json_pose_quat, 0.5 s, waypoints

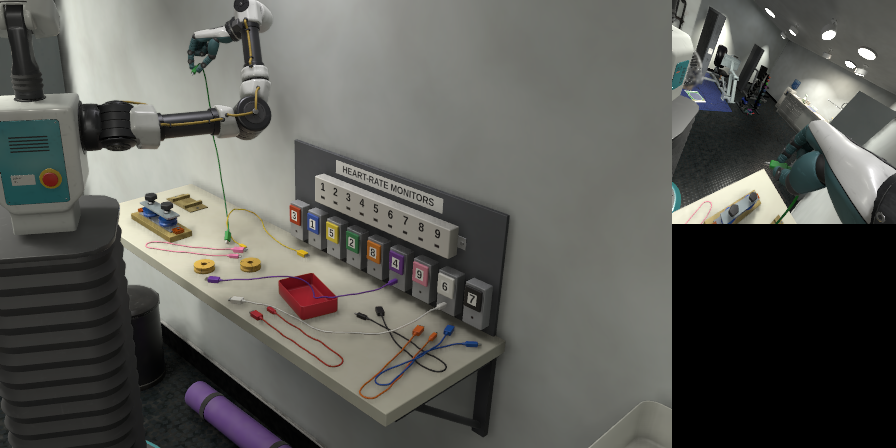R 342 -389 1403, 5 40 -91, 35 85 40, 0, tips 16 36 124, 16 56 125, 6 45 63, -10 43 56, -22 42 51. Base. Camera -1737 -343 1829, 89 -19 -41, -21 -98 1
{"arm": {"position": [0.342, -0.389, 1.403], "rotation": [0.011, -0.180, -0.961, -0.208], "gripper": 0.000, "thumb": [0.016, 0.036, 0.124], "index": [0.016, 0.056, 0.125], "middle": [0.006, 0.045, 0.063], "ring": [-0.010, 0.043, 0.056], "little": [-0.022, 0.042, 0.051]}, "base": [0.000, 0.000, 0.000]}

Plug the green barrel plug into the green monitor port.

{"arm": {"position": [0.307, -0.416, 1.450], "rotation": [-0.002, -0.193, -0.950, -0.245], "thumb": [0.019, 0.067, 0.109], "index": [0.022, 0.028, 0.110], "little": [-0.021, 0.042, 0.051]}}
